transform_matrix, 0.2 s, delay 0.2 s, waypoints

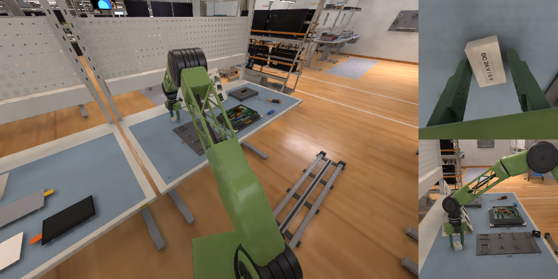R 985 292 11, 0 0 -100, -56 -83 1, 47. Base. Camera 23 181 618, 74 -12 -66, -16 -99 0
matrix: 0.831 -0.556 -0.004 0.985 -0.556 -0.831 -0.003 0.292 -0.001 0.005 -1.000 0.011; gripper: 0.047
base: 0.000 0.000 0.000

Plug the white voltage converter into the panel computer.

matrix: 0.831 -0.556 -0.002 0.985 -0.556 -0.831 -0.003 0.292 0.000 0.004 -1.000 0.011
